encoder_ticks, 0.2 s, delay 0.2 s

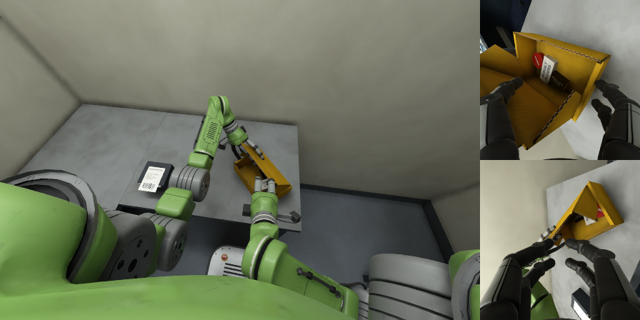R joints -77 -50 50 128 85 123 7, 326 -20 244, 82 5 -57, -57 -4 -82, 17, tips 19 -17 146, 18 17 147, -18 16 146, -18 -16 146. L joints -2 13 47 41 154 151 4, 516 44 110, -29 -54 -79, 50 62 -61, 113, tips 18 64 147, 18 -66 146, -18 -71 144, -18 63 147. Torso joints 771. Base. Head 10 58. Camera 99 11 753, 52 9 -85, 17 -98 0
1177,1478,2614,3504,3011,3450,2131,17,19,-17,146,18,17,147,-18,16,146,-18,-16,146,2027,2196,2580,2510,3800,3771,2092,113,18,64,147,18,-66,146,-18,-71,144,-18,63,147,771,0,0,2048,2163,2707

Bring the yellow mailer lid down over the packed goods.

1179,1482,2618,3500,3011,3451,2126,18,19,-18,146,18,17,147,-18,17,147,-18,-16,146,2087,2103,2632,2558,3757,3789,2094,116,18,64,147,18,-68,145,-18,-22,147,-18,64,147,771,0,0,2048,2161,2707
